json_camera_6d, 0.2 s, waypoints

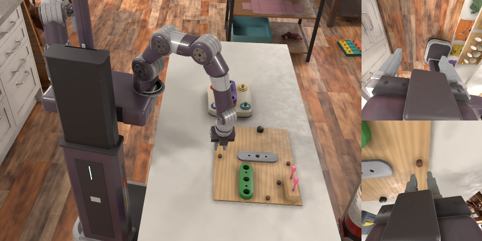R 166 110 1682, -3 58 82, -100 3 -6, 26. L -577 -467 1989, -1 77 64, 98 15 -16, 94. Base. Camera 1219, 1 -76 -64
{"right": {"position": [0.166, 0.110, 1.682], "rotation": [0.055, 0.817, -0.574, -0.998, 0.028, -0.055], "gripper": 0.026}, "left": {"position": [-0.577, -0.467, 1.989], "rotation": [0.218, -0.624, 0.750, 0.976, 0.150, -0.159], "gripper": 0.094}, "base": [0.000, 0.000, 0.000]}

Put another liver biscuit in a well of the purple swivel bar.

{"right": {"position": [0.167, 0.138, 1.690], "rotation": [0.055, 0.816, -0.575, -0.998, 0.028, -0.055], "gripper": 0.025}, "left": {"position": [-0.577, -0.466, 1.988], "rotation": [0.218, -0.625, 0.749, 0.976, 0.150, -0.158], "gripper": 0.094}, "base": [0.000, 0.000, 0.000]}
